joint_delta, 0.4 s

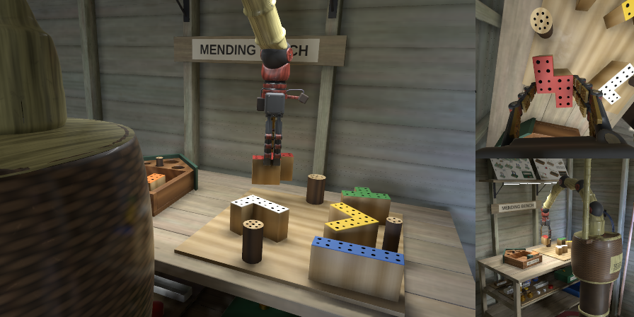R joints 10 42 29 66 0 43 -122, 715 -115 996, 0 0 -100, -92 -38 0, 78. Torso joints 417. Base. Camera -205 -421 1240, 88 39 -26, 41 -91 3

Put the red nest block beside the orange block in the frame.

R456422514564501498567491 B500500500
